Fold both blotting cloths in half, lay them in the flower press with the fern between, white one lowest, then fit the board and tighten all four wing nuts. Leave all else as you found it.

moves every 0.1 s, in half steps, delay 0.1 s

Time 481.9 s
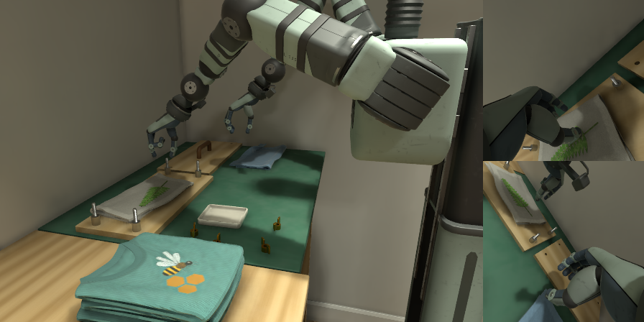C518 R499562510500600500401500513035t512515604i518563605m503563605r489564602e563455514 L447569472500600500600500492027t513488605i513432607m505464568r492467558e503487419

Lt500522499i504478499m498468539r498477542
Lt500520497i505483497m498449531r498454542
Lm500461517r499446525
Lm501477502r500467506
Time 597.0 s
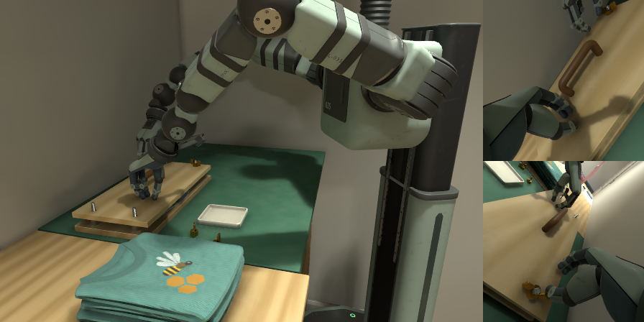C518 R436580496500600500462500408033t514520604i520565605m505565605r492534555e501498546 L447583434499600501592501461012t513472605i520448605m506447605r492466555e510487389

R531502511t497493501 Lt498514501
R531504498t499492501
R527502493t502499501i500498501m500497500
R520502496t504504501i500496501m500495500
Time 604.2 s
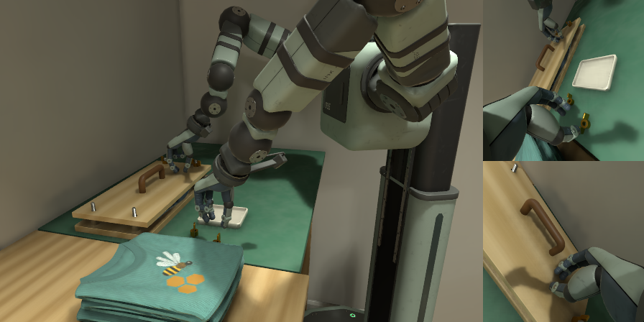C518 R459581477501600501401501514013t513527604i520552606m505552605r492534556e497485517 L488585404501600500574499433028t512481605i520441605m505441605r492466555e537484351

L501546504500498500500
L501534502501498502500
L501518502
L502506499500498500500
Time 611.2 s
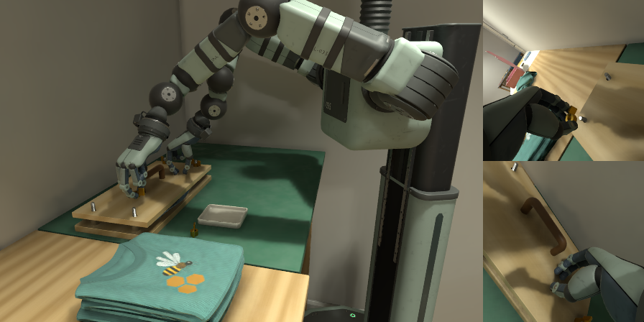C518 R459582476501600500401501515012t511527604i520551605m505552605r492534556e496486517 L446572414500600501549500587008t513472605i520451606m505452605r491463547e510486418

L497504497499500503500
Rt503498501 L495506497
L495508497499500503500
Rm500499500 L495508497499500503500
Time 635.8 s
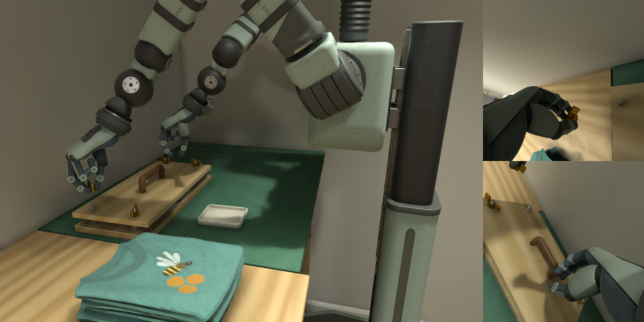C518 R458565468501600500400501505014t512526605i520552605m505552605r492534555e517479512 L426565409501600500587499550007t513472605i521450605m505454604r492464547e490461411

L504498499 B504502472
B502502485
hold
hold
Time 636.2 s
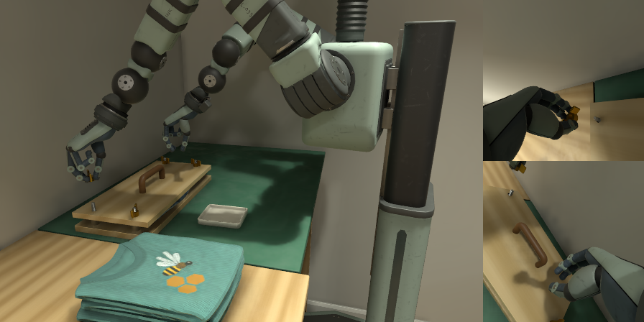C518 R458565475501600500401501510014t512526605i520552605m505552605r492534555e520479515 L423565417501600500589499545007t513472605i521450605m505454604r492464547e487461415

hold
hold
hold
hold
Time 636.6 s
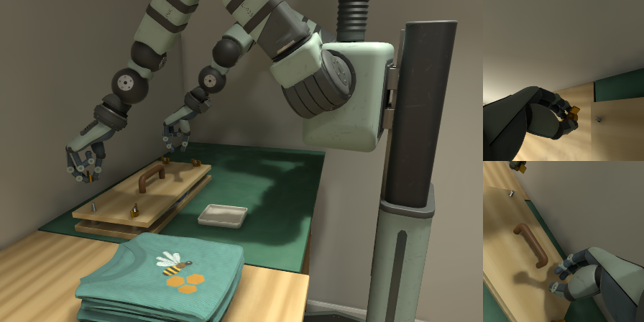C518 R458565474501600501401501510014t512526605i520552605m505552605r492534555e519479515 L423565417501600500589499545007t513472605i521450605m505454604r492464547e487461415

hold
R503502501 L503500501
R503516501 L499512504
R503532503 L494526506
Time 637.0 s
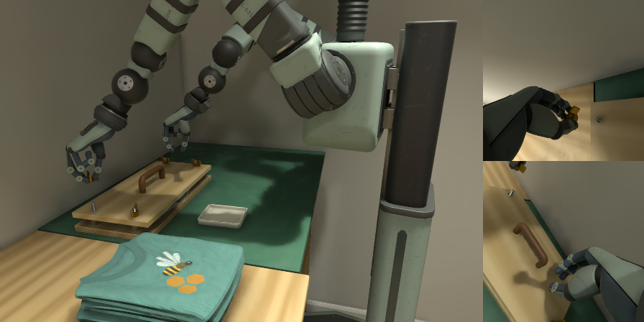C518 R458567474501600501401501510014t512526605i520552605m505552605r492534555e519480515 L423566417501600500589499545007t513472605i521450605m505454604r492464547e486462415

R502552506499502503500 L490532508t503485495m500502499
R500564506 L492528509501500502500
R501554504 L497514505
R503536503
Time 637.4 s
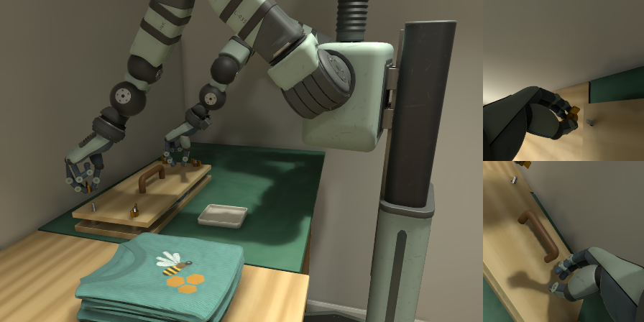C518 R458579475500600500401500511014t512526605i520552605m505552605r492534555e515487514 L420572418500600500589500545007t513472605i521450605m505454604r492464547e482466417

R505518503 L504498501
L504498501
hold
hold
R503502501
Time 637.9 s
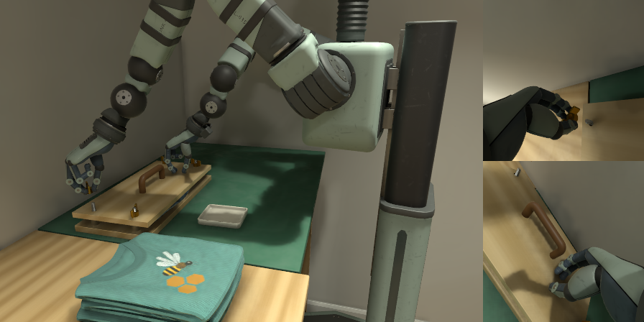C518 R458581475500600500401500511014t512526605i520552605m505552605r492534555e514488514 L421572418500600500589500545007t513472605i521450605m505454604r492464547e482466417

R503506501
R503510501
R503512501
R503516501
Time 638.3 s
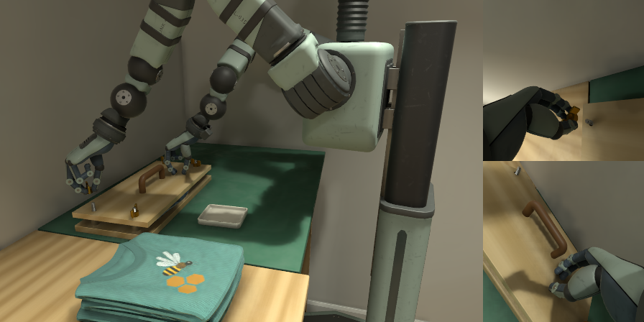C518 R458582475499600500401499511014t512526605i520552605m505552605r492534555e514489514 L421572418500600500589500545007t513472605i521450605m505454604r492464547e482466417

R503518501
Rt501501500
hold
hold
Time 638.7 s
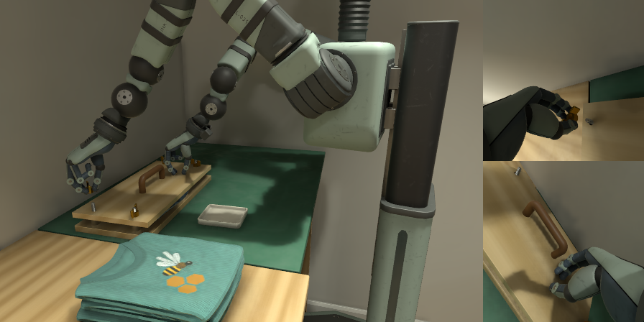C518 R458582475500600500401500511014t512526605i520552605m505552605r492534555e514490514 L421572418500600500589500545007t513472605i521450605m505454604r492464547e481466418

hold
Rt502501500 L501500502
L499504504
L500508506
L501508508
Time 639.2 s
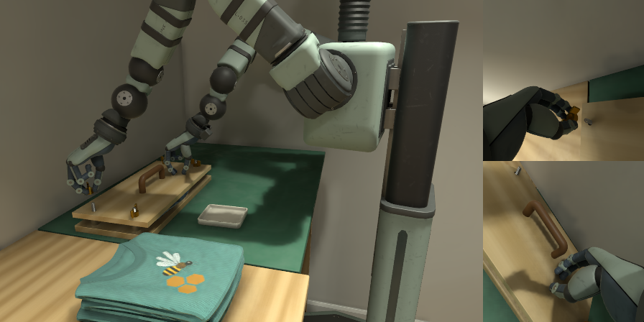C518 R458582475500600500401500511014t512526604i520552605m505552605r492534555e514490514 L421573419500600500589500545007t513472605i521450605m505454604r492464547e481467418

L501506508
Rt502502500 L500508506
L499508504
L499510503
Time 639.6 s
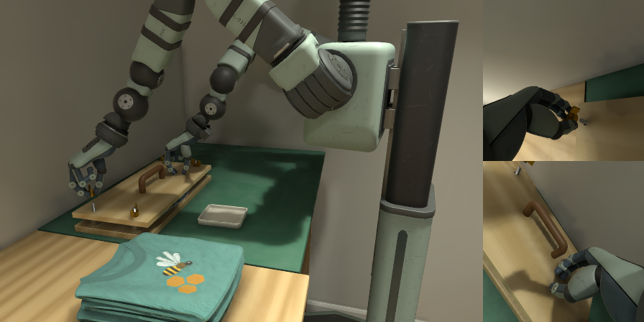C518 R458582475500600500401500511014t512526604i520552605m505552605r492534555e514490514 L421575420500600500589500545007t513472605i521450605m505454604r492464547e480468419

L501510502
L501510502
L501510502
L501510502
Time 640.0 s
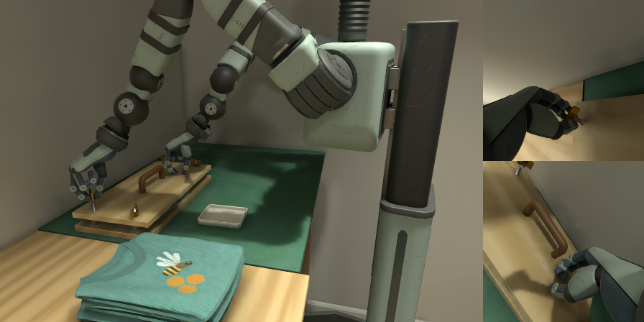C518 R458582475500600500401500511014t512526604i520552605m505552605r492534555e514490514 L421577420500600500589500545007t513472605i521450605m505454604r492464547e478470420

Rt503502500 L501510502
L500510500
L500510500
Rt503503500 L500510500
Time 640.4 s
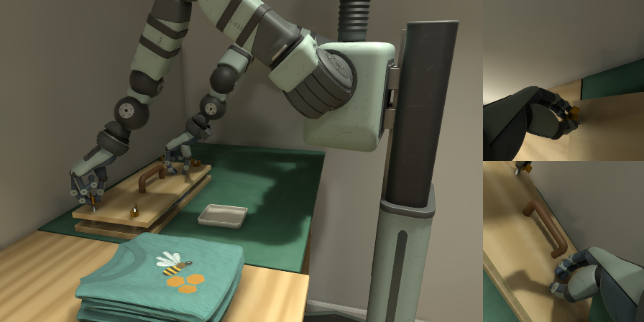C518 R458582475500600500401500511014t513526604i520552605m505552605r492534555e514490514 L421580420500600500589500545007t513472605i521450605m505454604r492464547e477471420

L501510502
L501510502
L500510500
L500510500
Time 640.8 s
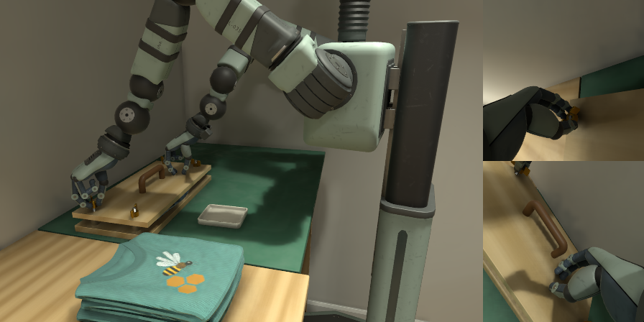C518 R458582475500600500401500511014t513526604i520552605m505552605r492534555e514490514 L421581420500600500589500545007t513472605i521450605m505454604r492464547e476473421

L499508503
L500500500
hold
hold
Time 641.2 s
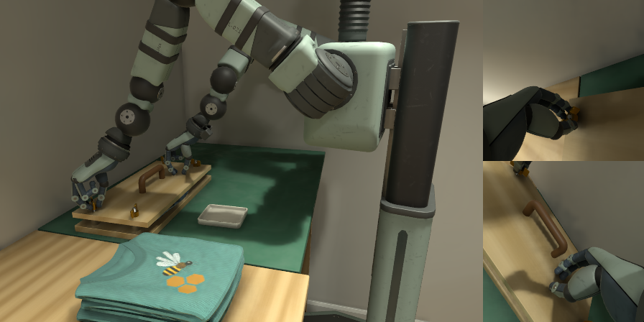C518 R458582475500600500401500511013t513526604i520552605m505552605r492534555e514490514 L421582420500600500589500545007t513472605i521451605m505454604r492464547e476473421

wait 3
L499500503t503487496i497510496m500501500
Lt501495499i499504499
Lt500501500i501500500m500500499
Li500499500m500499500
Rt502502500 Li500499500
Lt500501500m500498500
Lt500502500i500498500m500497500
Lt501506499i500494499m500491500r500501502
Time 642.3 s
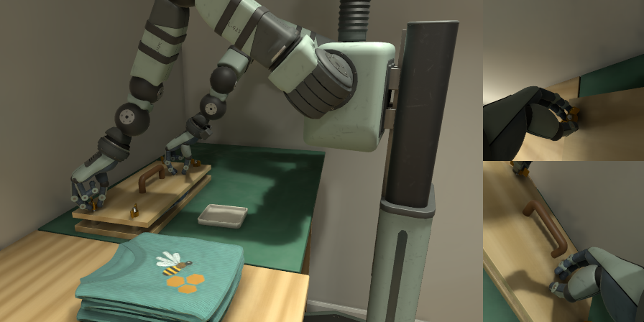C518 R458582475500600500401500511013t513526604i520552605m505552605r492534555e514490514 L421582420500600500589500546012t512475605i521448606m505452604r492464547e476473421

Lt500508499i499491499m500486500r500501504
Lt500509500i499489500m500485501r500502505
Rt502503500 Lt500508500i499491501m500489501r500501505
Lr500501504
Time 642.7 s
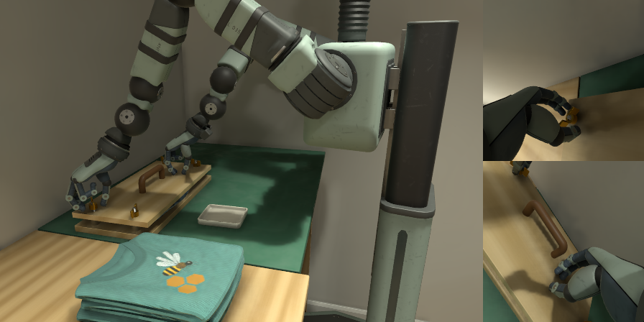C518 R458582475500600500401500511014t513526604i520552605m505552605r492534555e514490514 L421582420500600500589500545034t513484605i520437605m505437605r492466552e476473421

Lt500503500
Lr500500502
L500500500
L492496490500504500500
L482492477500508500500
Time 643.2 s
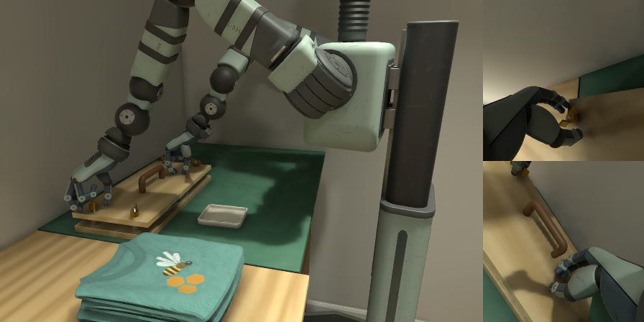C518 R458582475500600500401500511013t513526605i520552605m505552605r492534555e514490514 L421582420500600500589500545040t513487605i520435606m505435605r492466555e476473420

L478492471502510499500
L479496473500510500500
L475498483500508500500
L468498492500508500500
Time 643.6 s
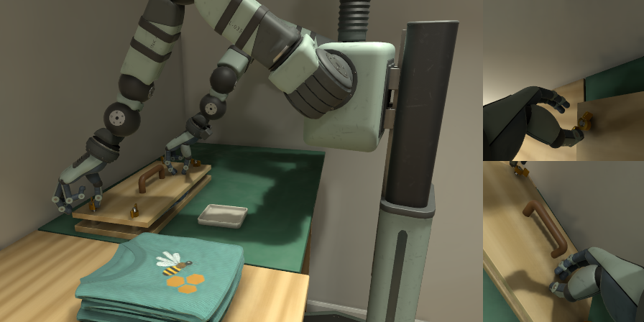C518 R458582475500600500401500511013t512527605i520552605m505552605r492534555e514490514 L416581415500600500592500539043t514490605i520435606m505435605r492466555e475473415

L466500505500510500500t499495500
L466500519498510501500t499493500
L478500535500510500500t501493500
L491500543500508500500t502493500
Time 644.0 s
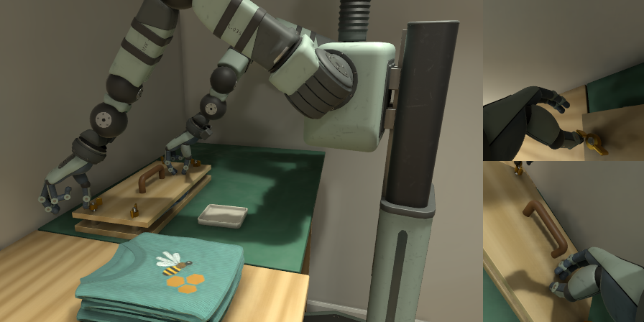C518 R458582475500600500401500511013t512527605i520552605m505552605r492534555e514490514 L410581416501600500595499533042t510489605i520435606m505435605r492466555e474475415

L509500539500508500500t504495500
L522502535500508500500
Rt503503500 L530502522500510500500t505500500
L535502510500510500500t505503500
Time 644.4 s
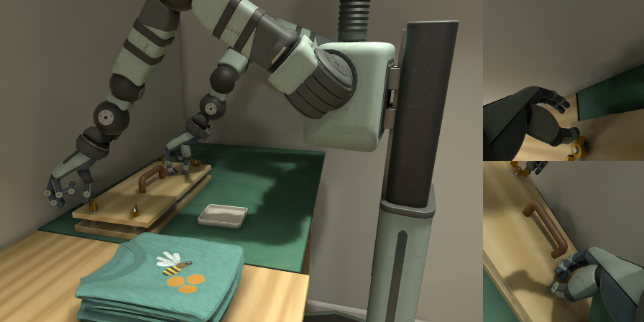C518 R458582475500600500401500511014t512526605i520552605m505552605r492534555e514490514 L413581423500600500597500525033t512481604i520435606m505435605r492466555e475474418

L534502495500508500500t504505500
Rt503503499 L528502482500508500500t502507500
L517500475500508500500t500508500
L508500472500510500500t498507500
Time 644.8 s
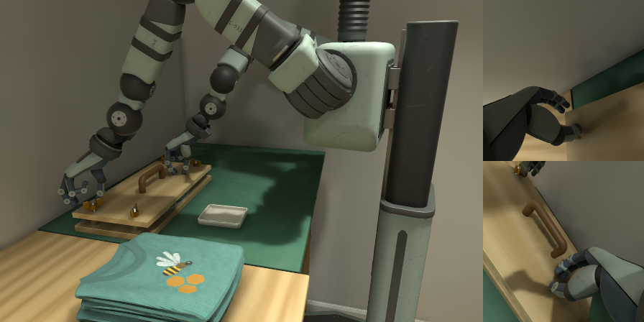C518 R458582476500600500401500511014t513526605i520552605m505552605r492534555e514490514 L418581422500600500598500519036t517483604i520435606m505435605r492466555e476471414

L496500470500510500500t496506500
L486500471500510500500t495505500
L476500478498508501500t494503500
L467500488498508501500t493500500
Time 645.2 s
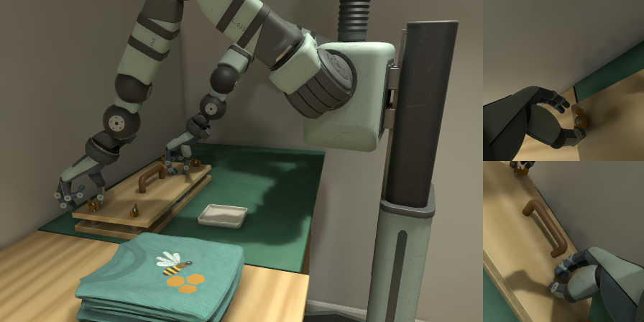C518 R458582476500600500401500511014t513526604i520552605m505552605r492534555e514490514 L417581416500600501599499513044t517491604i520435606m505435605r492466555e476472409

Rt502503500 L463500502500510500500t494497500
L463498516500510500500t495494500
Ri501500500 L474498530500510500500t497493500
L486500540500510500500t500491501
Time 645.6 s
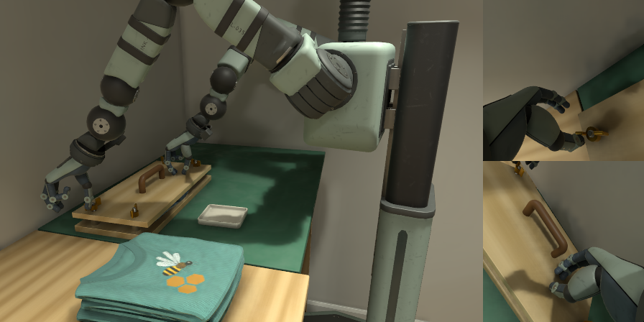C518 R458582475500600500401500511013t512526604i520552605m505552605r492534555e514490514 L410581417501600500600499506045t509493604i520435606m505435605r492466555e474475409

L503500541501508502500t502492501
L517500539501508502500t505492501
Rt503503500i499500500 L528500527500510500500t506495500
L535500516500510500500t507498500
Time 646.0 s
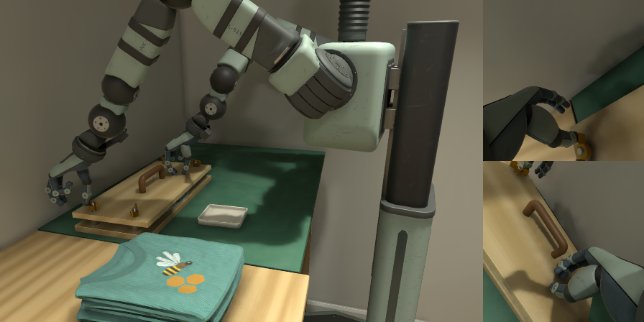C518 R458582475500600500401500511014t512526604i520552605m505552605r492534555e514490514 L412581425500600500600500498034t508482604i520435606m505435605r492466555e475474412

L535502499500508500500t507502500
L534502487500508500500t506505500
L524502477499508498500t504507501
L513502470499508498500t501508501
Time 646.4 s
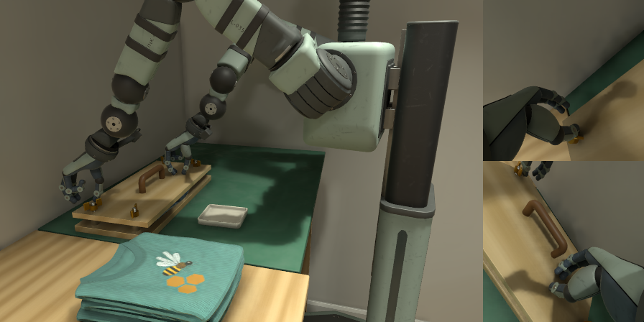C518 R458582476500600500401500511014t513526604i520552605m505552605r492534555e514490514 L418581424500600500600500492032t516480604i520435606m505435605r492466555e477471409

L500502468500510500500t499509501
L490502470500510500500t497508500
L480502477500510500500t495506500
Rt502503500 L472500484498508501500t493504500
